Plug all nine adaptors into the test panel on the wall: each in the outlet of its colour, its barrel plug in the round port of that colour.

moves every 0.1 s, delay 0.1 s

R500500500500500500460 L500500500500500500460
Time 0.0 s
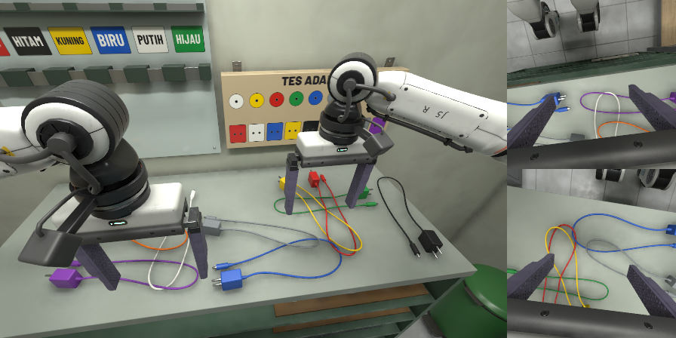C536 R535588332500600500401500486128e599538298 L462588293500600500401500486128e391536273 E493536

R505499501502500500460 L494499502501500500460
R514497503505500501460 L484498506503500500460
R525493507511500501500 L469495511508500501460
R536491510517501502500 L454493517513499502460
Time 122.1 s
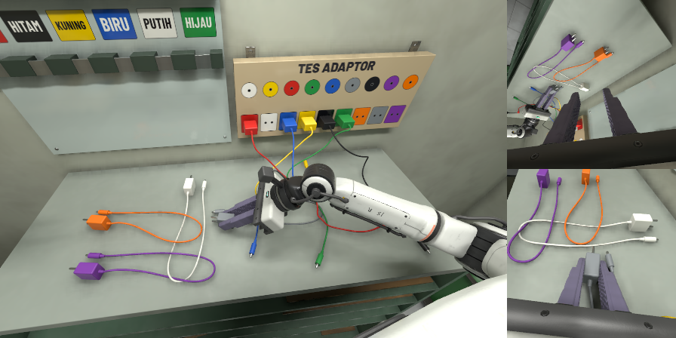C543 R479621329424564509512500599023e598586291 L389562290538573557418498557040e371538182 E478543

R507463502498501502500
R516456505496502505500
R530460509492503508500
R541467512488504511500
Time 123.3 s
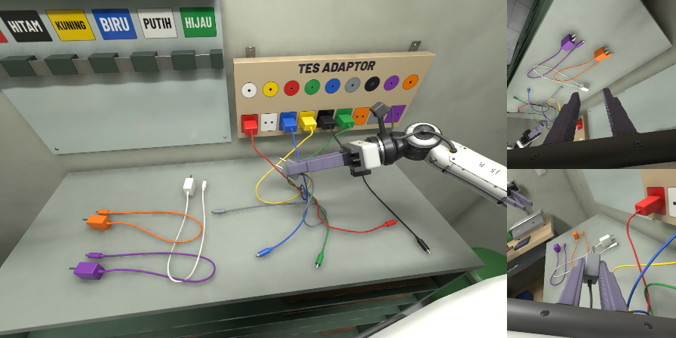C543 R521587344405530504521556580023e623568276 L389562290538573557418498557040e371538182 E478543

R545491516480513513500
R546493516481514512500
R547495516482514511500
R548498516482515511500
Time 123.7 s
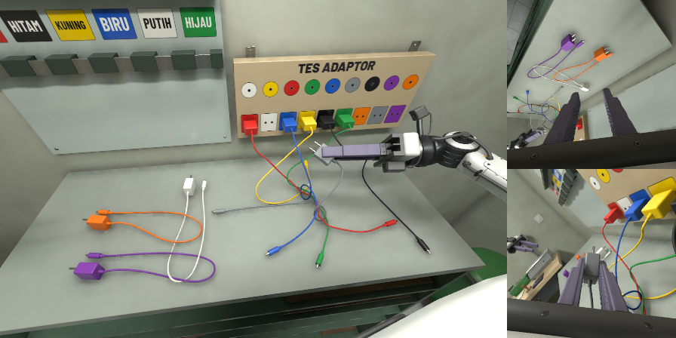C543 R541582351402515516521580556023e625569267 L389562290538573557418498557040e371538182 E478543

R549501516483517511500
R550502515484517511500
R552504514486517511500
R553505515487517511500
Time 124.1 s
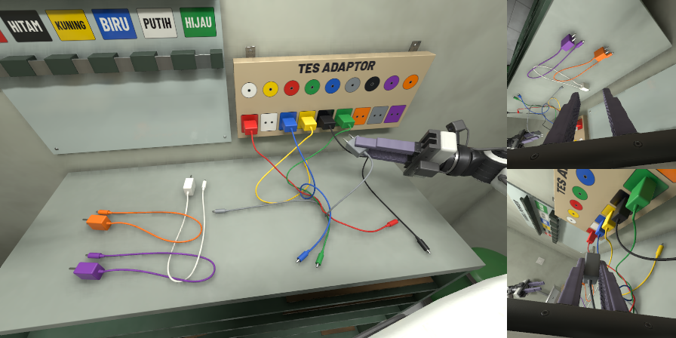C543 R563581358407506537517594529023e626572259 L389562290538573557418498557040e371538182 E478543

R554506516488517510500
R554506519489516509500
R549506528491514508500
R539505537493511507500
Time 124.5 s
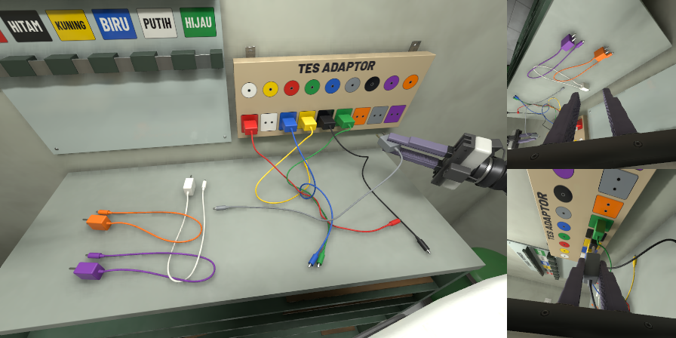C543 R587583366419502558507600507023e626573254 L389562290538573557418498557040e371538182 E478543

R519504540496507504500
R502501537498504501500
R495499529
R494499519
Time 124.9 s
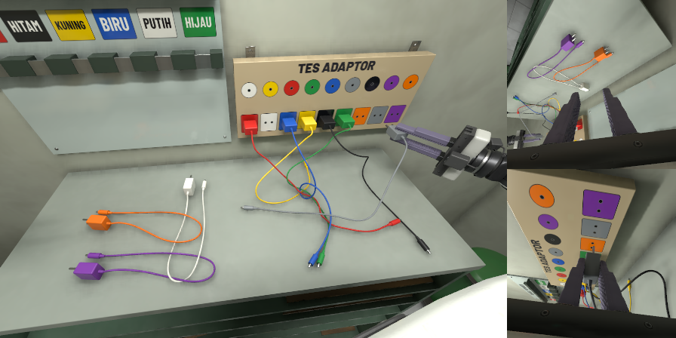C543 R597585382426500567500600500023e624572266 L389562290538573557418498557040e371538182 E478543

R497500510
hold
hold
hold
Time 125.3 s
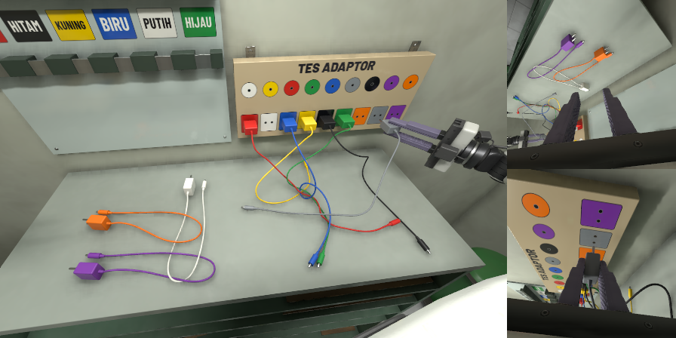C543 R595585387426501567501600499023e623571271 L389562290538573557418498557040e371538182 E478543

R499500500
hold
R499501504
R498501508501499501500
R498500511501498501500
R498500511
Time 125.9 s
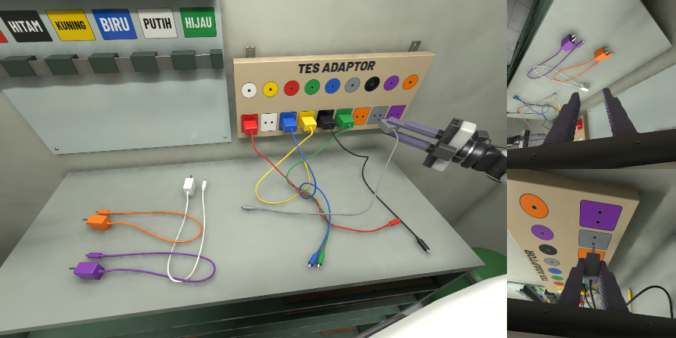C543 R595585389425500567500600500023e622572274 L389562290538573557418498557040e371538182 E478543

R498500509
R499500508
R499500507
R499500507
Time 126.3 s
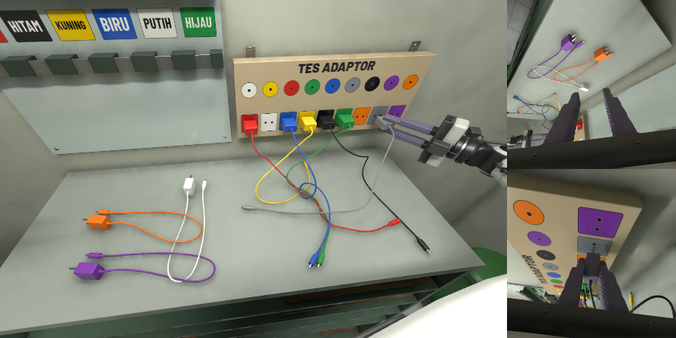C543 R594585393425499566500600501023e619572279 L389562290538573557418498557040e371538182 E478543

R499500507
R498500507
R498500506
hold
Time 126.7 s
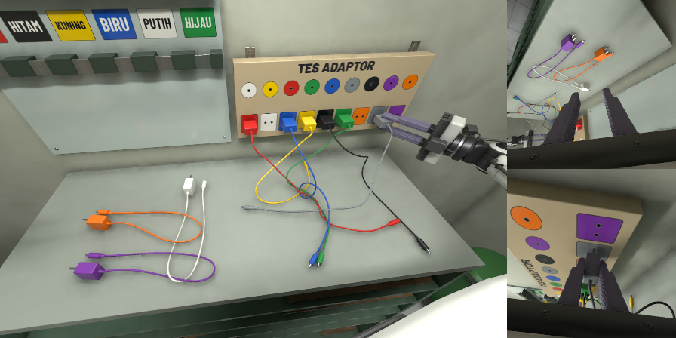C543 R594585396425499566500600500023e617572283 L389561290538573557418498557040e371538182 E478543

hold
hold
hold
R498500505
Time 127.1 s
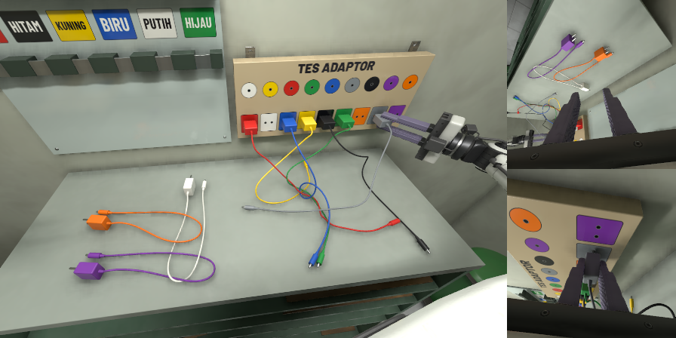C543 R594585396425499566500600500023e617572283 L389561290538573557418498557040e371538182 E478543

R497500507
R497500508
R497500509
R497500511
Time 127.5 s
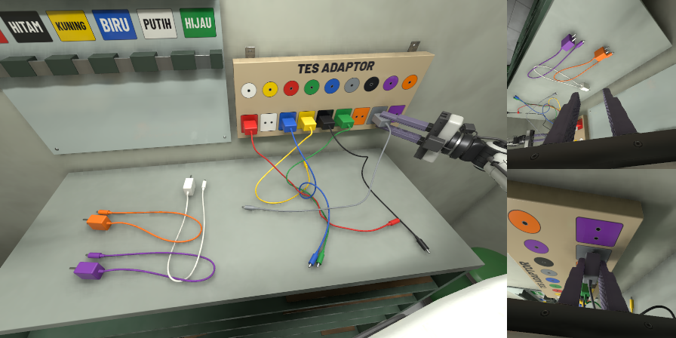C543 R593585398424499565500600500023e616572286 L389561290538573557418498557040e371538182 E478543

R497500512
R497500514
R497500516
R496500519
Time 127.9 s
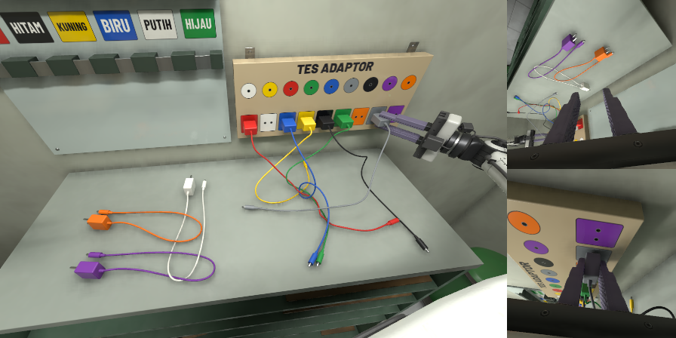C543 R593585399424499565500600500023e614571289 L389561291538573557418498557040e371538183 E478543

R500504504499500500500
hold
hold
R499504505
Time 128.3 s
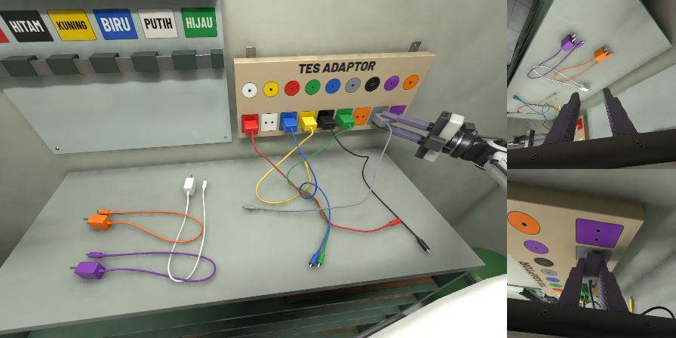C543 R594585398423499564500600501023e615571288 L389562291538573557418498557040e371538182 E478543

R499504505 L500501503
hold
R499504507
R499504510
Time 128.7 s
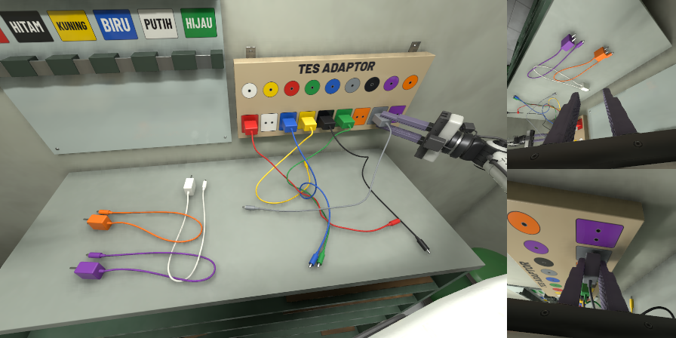C543 R594585398423499564500600501023e615571288 L389562291538573557418498557040e371538182 E478543

R499504511
hold
R498504511 L500501503
hold
hold
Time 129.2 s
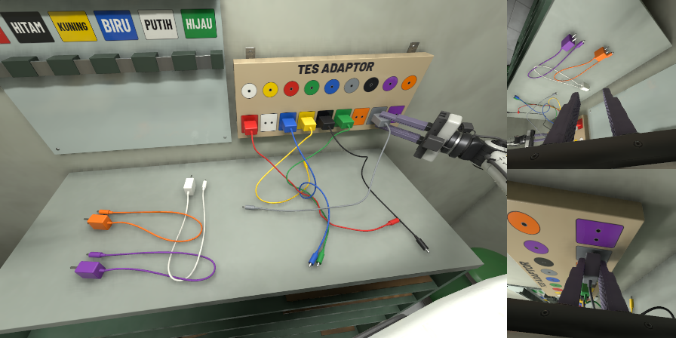C543 R594585399423499564500600501023e614571290 L389561291538573557418498557040e371538183 E478543

R498504513
R498504515
R498504518
R497504520
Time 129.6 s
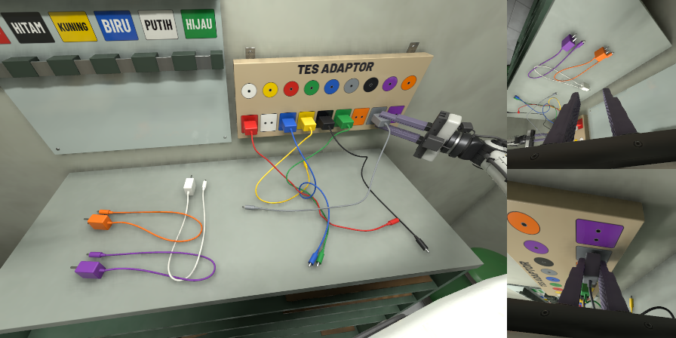C543 R594585399423499563500600501023e613571291 L389561291538573557418498557040e371538183 E478543

R497504522
R500505505499500500500
hold
hold
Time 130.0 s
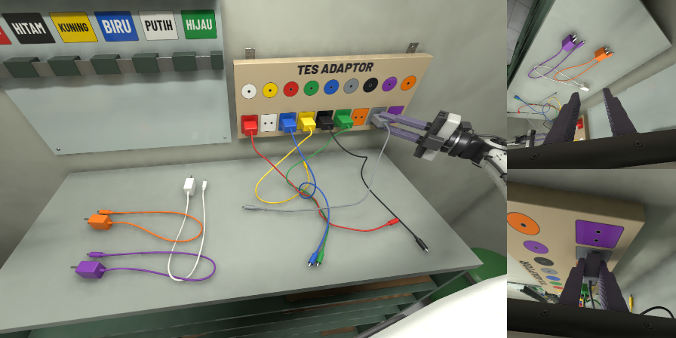C543 R594585398421499562500600501023e612570293 L389561291538573557418498557040e371538183 E478543

R499505505 L501500502
R499505505499501500500
R500505505499501500517
R501505502
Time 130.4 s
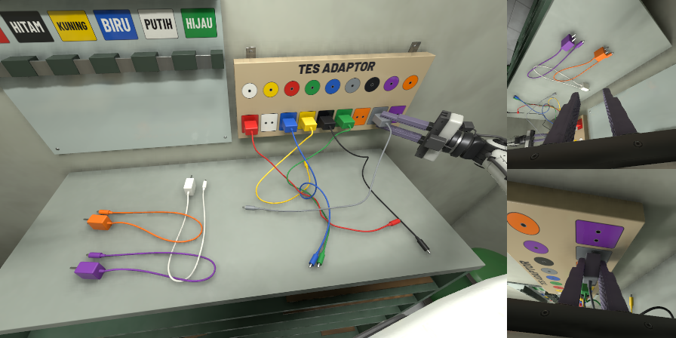C543 R594585398421499562500600501023e613570291 L389562291538573557418498557040e371538182 E478543

R501505497
R501505495
hold
hold
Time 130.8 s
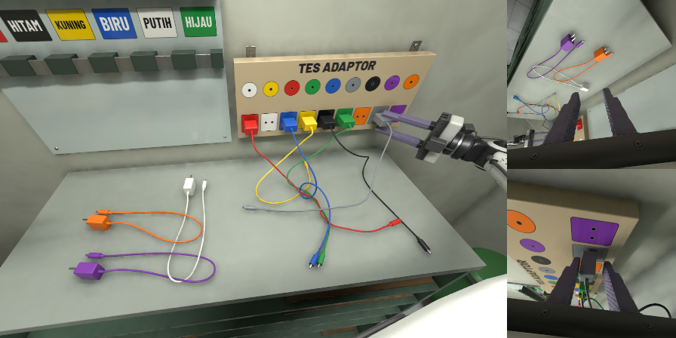C543 R594586396422500562500600500040e614571288 L389561291538573557418498557040e371538182 E478543

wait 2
R500500500
hold
R499499501
R499498502501499500500
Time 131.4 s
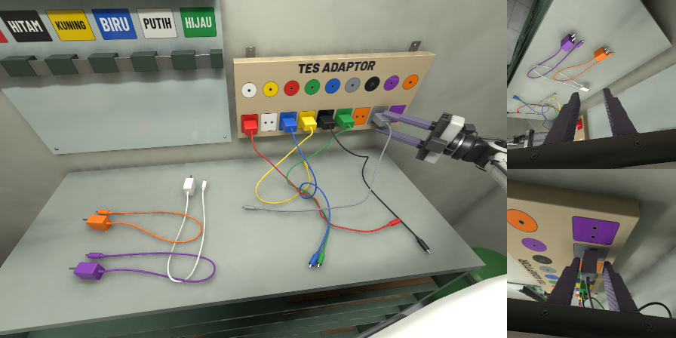C543 R594586396422500562500600500040e615571288 L389561291538573557418498557040e371538182 E478543

R499497503
R499498503
R499498501
L500500499
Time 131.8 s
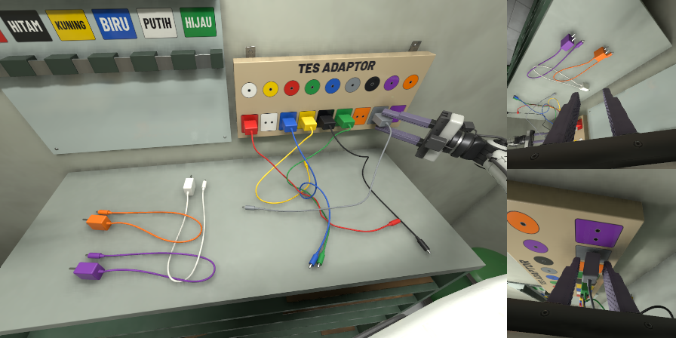C543 R594585397421499562500600501040e613570290 L389562291538573557418498557040e371538182 E478543

R500500500
hold
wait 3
R501500500
hold
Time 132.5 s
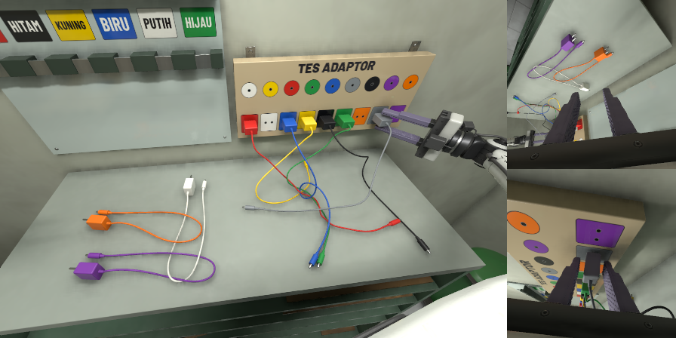C543 R593585397421499562500600501040e613570290 L389562290538573557418498557040e371538182 E478543

hold
R500501500500499500460
hold
R499500500500500500500
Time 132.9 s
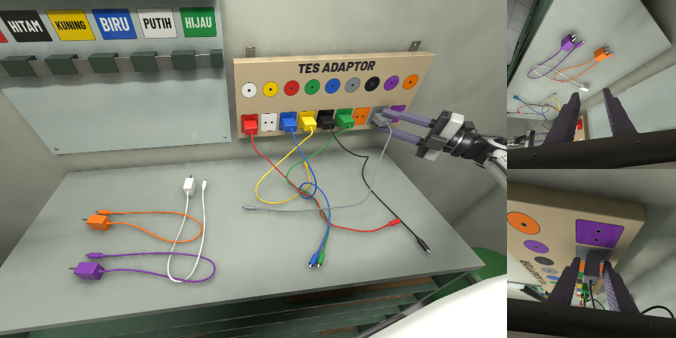C543 R594585397421499561500600501040e613570291 L389562290538573557418498557040e371538182 E478543

hold
hold
hold
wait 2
R500500503
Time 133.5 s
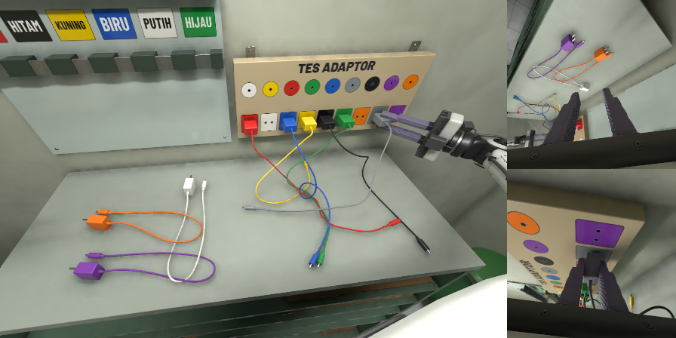C543 R593585397421499561500600501023e613570290 L389562290538573557418498557040e371538182 E478543

R500500505
hold
R500500505
hold
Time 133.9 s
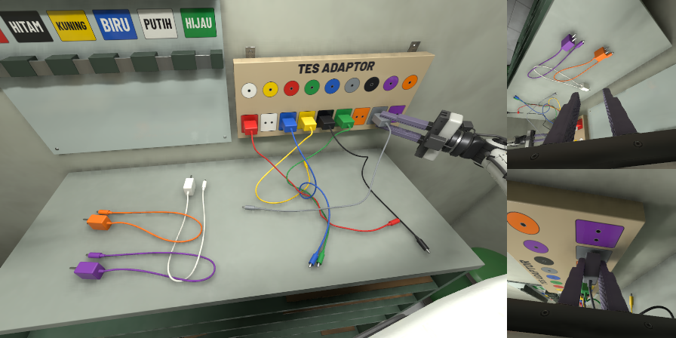C543 R593585398421499561500600501023e612570292 L389561290538573557418498557040e371538182 E478543

hold
R500500506
R499500509
R499500511 L500501502
R499500514
R498500516
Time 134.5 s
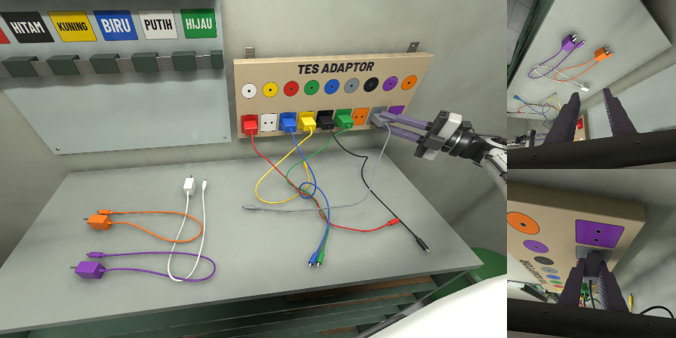C543 R593585398420499560500600501023e611569295 L389561291538573557418498557040e371538183 E478543

R498500518500501500500
R497500518500501500500
R496500518
hold
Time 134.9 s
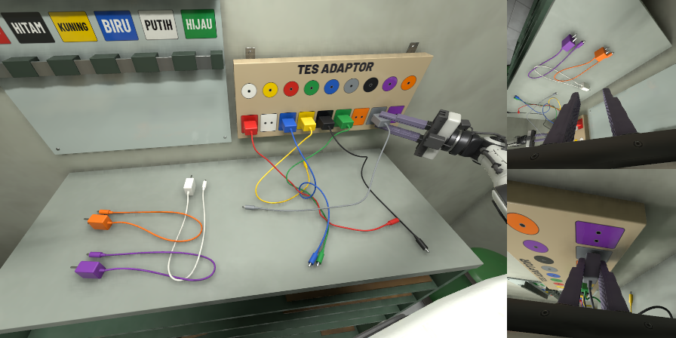C543 R593585399419500558500600501023e607566301 L389561291538573557418498557040e371538183 E478543

hold
hold
R498501515500503500517
R498500511
R498500510
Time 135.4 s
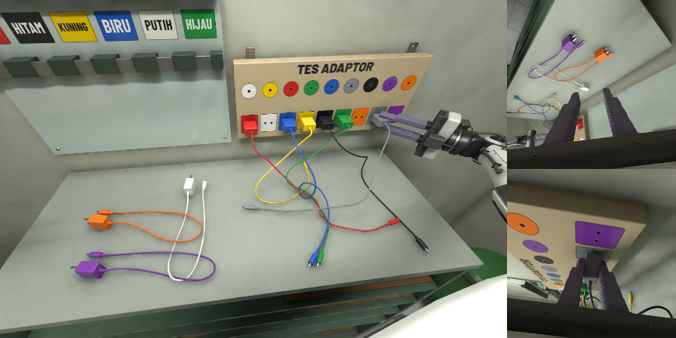C543 R593585399419500558500600501023e607566301 L389561291538573557418498557040e371538183 E478543

hold
R500499502 L500500500
hold
hold
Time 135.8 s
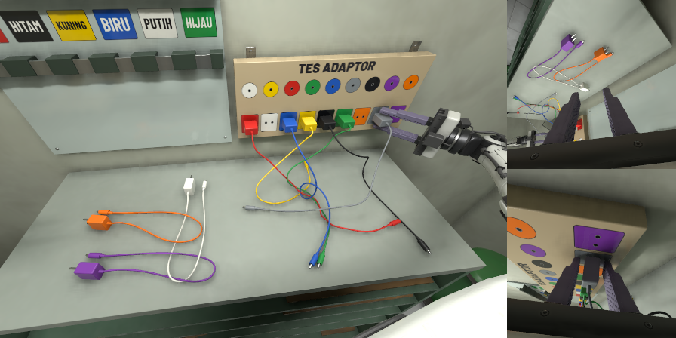C543 R593585399420500560500600500040e609567297 L389562291538573557418498557040e371538182 E478543

hold
hold
hold
R501499499
R502499498501500501500
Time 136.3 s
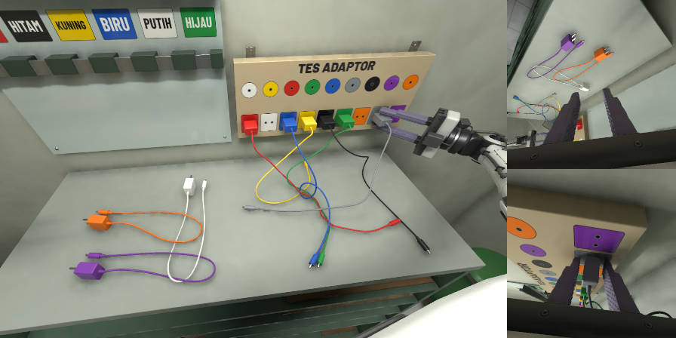C543 R593585399420500560500600500040e609567297 L389562291538573557418498557040e371538182 E478543

R502500496500499501500
R501500495500498500500
R501500495
hold
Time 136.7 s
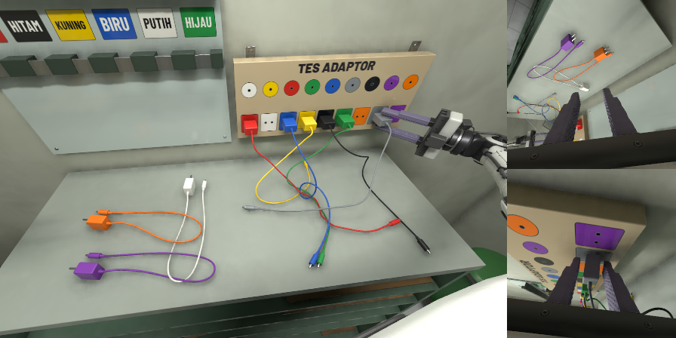C543 R593585398419499558500600501040e609567297 L389562291538573557418498557040e371538182 E478543

hold
L499500500
hold
hold
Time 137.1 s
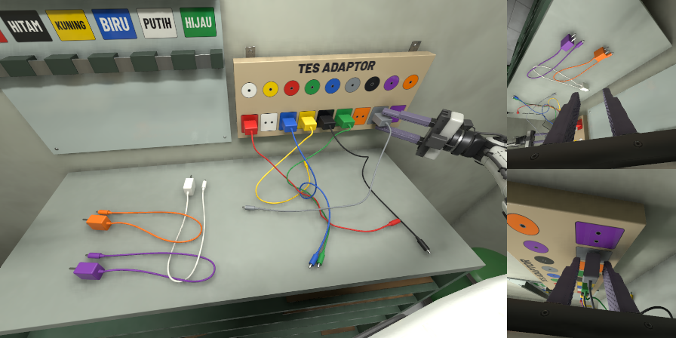C543 R594585397419499558500600501040e609567296 L389562291538573557418498557040e371538182 E478543

R500500500500500500460
hold
hold
hold
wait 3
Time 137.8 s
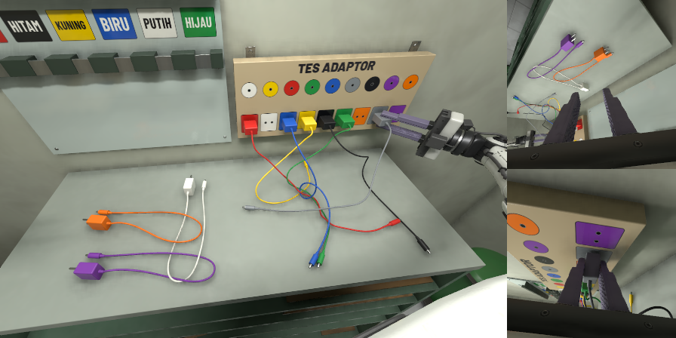C543 R594585397419499558500600501023e609567296 L389562291538573557418498557040e371538182 E478543

hold
R500500503
R499500505
R499500506
hold
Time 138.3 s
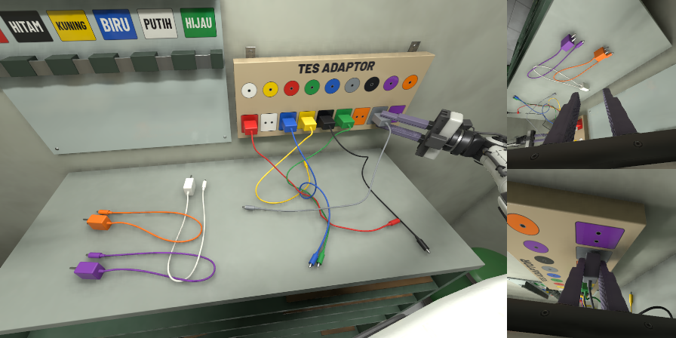C543 R594585398419499558500600501023e608566299 L389562291538573557418498557040e371538182 E478543

hold
hold
R499500507
R498499508
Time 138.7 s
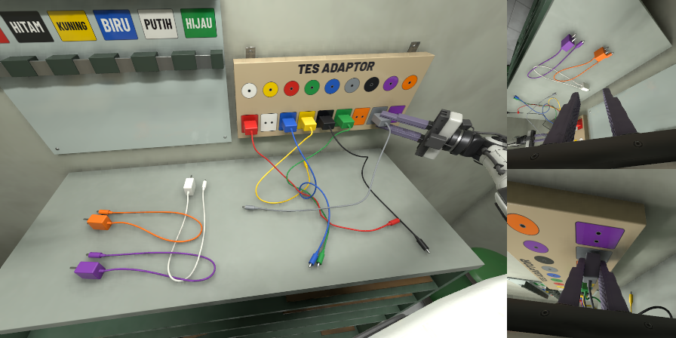C543 R594585398419499558500600501023e607566300 L389562291538573557418498557040e371538183 E478543

hold
hold
hold
hold
R499500505501500501515
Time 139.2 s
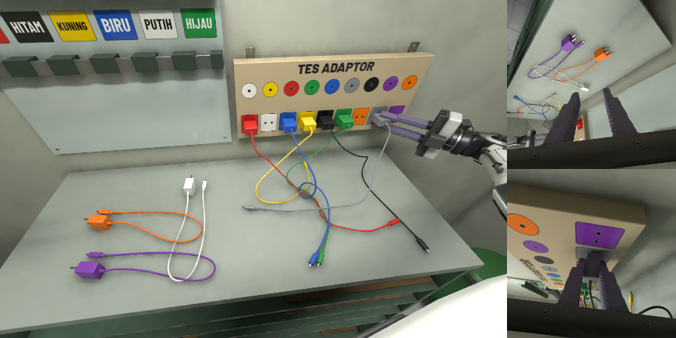C543 R594585398418500558500600501023e607565301 L389561291538573557418498557040e371538183 E478543

R500500501
R499500500
R499500500
R499499498500500500500 L501500500
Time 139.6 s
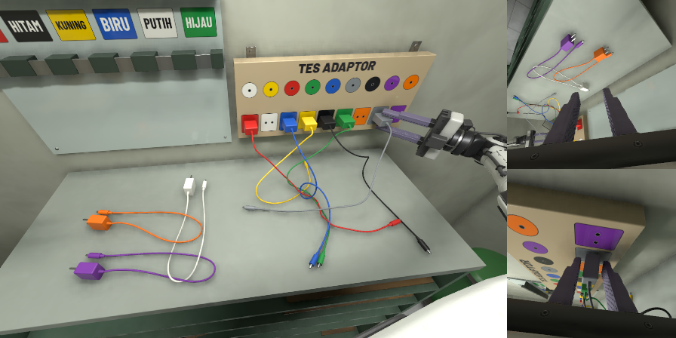C543 R593585397419499558500600501038e608566298 L389562291538573557418498557040e371538182 E478543

hold
hold
hold
hold
hold
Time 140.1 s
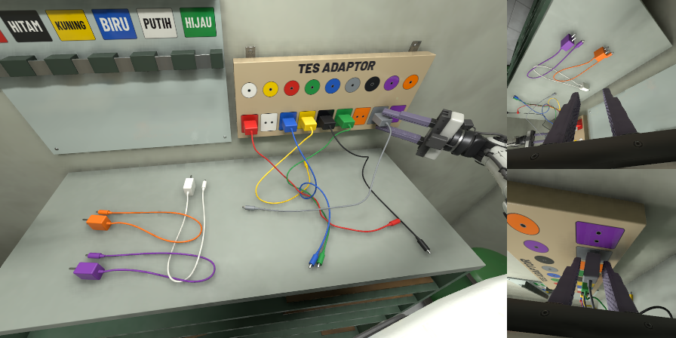C543 R594585397419499558500600501038e609567296 L389562291538573557418498557040e371538182 E478543

hold
R502501500500504500500
R501501499500507500500
R501500496499509500500
R501499498499512501500
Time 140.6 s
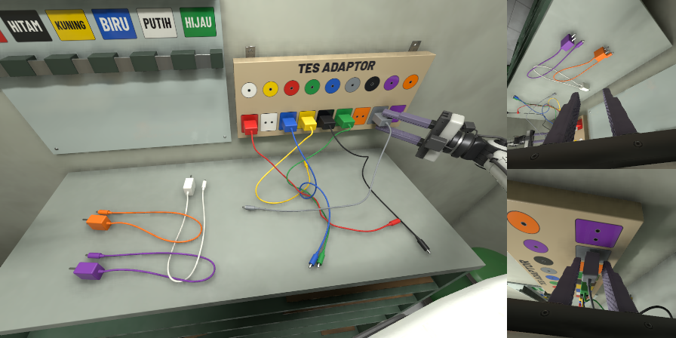C543 R594585397423499564500600501038e614570289 L389562291538573557418498557040e371538182 E478543

R501500498500513501500e514510461 L499500500
R501501497500513500500
R502501496500511500500
R502500496500508500500
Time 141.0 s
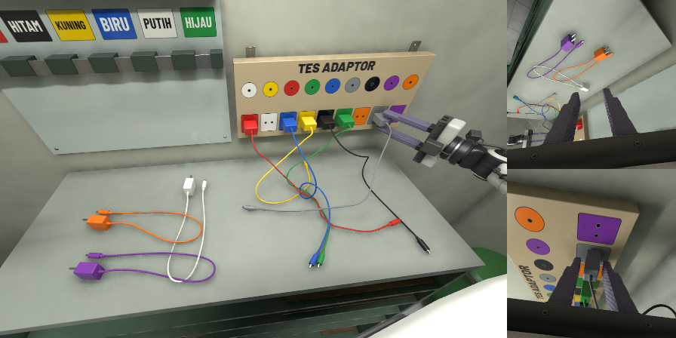C543 R594585396436500577500600500038e621574272 L389562291538573557418498557040e371538182 E478543

R501500498500505500500
hold
hold
R500501500500500500462
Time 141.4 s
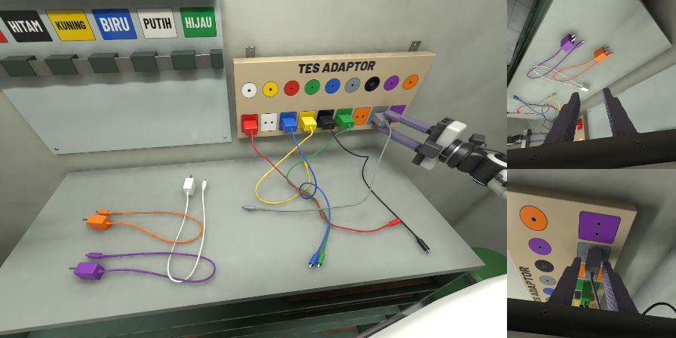C543 R595585395441500581500600500038e623575267 L389562291538573557418498557040e371538182 E478543

hold
hold
hold
hold
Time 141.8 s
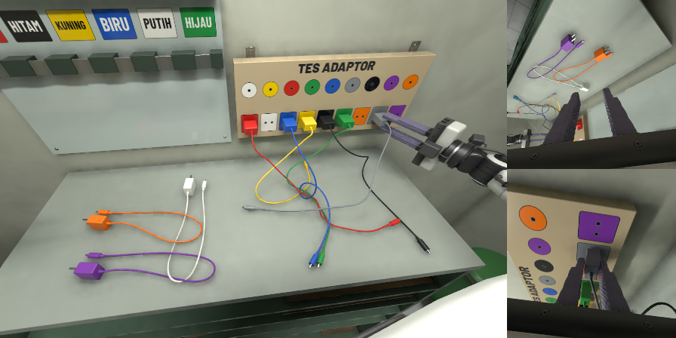C543 R595585395442500581500600500023e622575267 L389562291538573557418498557040e371538182 E478543

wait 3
R500500502
R500500504
hold
hold
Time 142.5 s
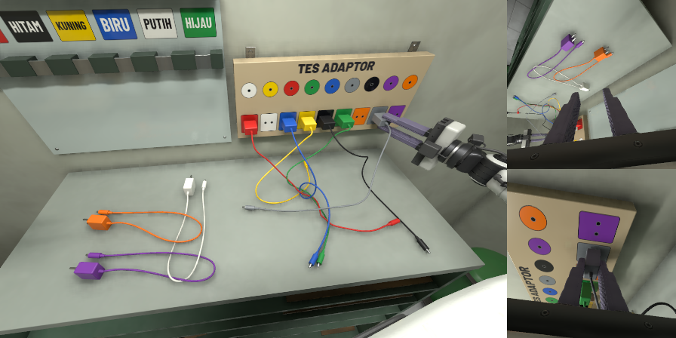C543 R595585395441500581500600500023e622575267 L389562291538573557418498557040e371538182 E478543

R500500504
R500500506
R499500509
R499500511
R499500513 L500501502
R499500516
